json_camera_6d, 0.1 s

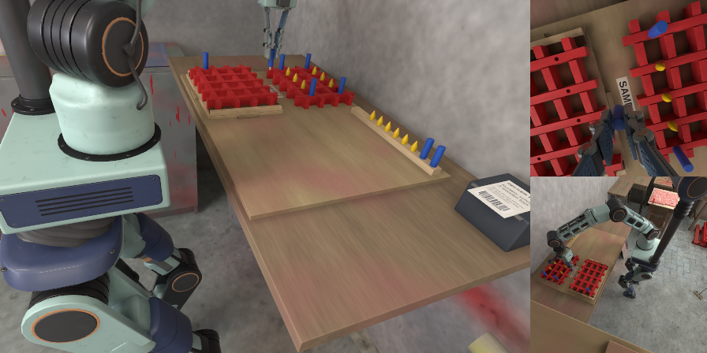R 21 -375 982, -9 81 58, 93 -15 35, 15. Base. Camera 1273, 10 -80 -59
{"arm": {"position": [0.021, -0.375, 0.982], "rotation": [-0.364, -0.572, 0.735, 0.927, -0.146, 0.346], "gripper": 0.015}, "base": [0.000, 0.000, 0.000]}

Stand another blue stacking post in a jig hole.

{"arm": {"position": [-0.027, -0.391, 1.003], "rotation": [-0.363, -0.577, 0.732, 0.928, -0.150, 0.342], "gripper": 0.000}, "base": [0.000, 0.000, 0.000]}
